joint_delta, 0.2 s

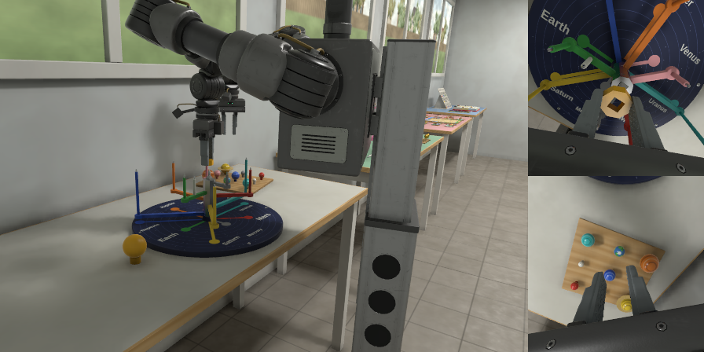R joints 123 52 -126 109 -75 16 -156, 480 -401 232, 0 0 -100, 87 49 0, 26. L joints 110 -8 -105 104 -68 15 30, 403 -51 203, 0 0 -100, 12 -99 0, 32. Torso joints 715. Base. Camera -93 995 469, 29 -92 -26, -95 -30 3

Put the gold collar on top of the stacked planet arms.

L494485499482499501505488
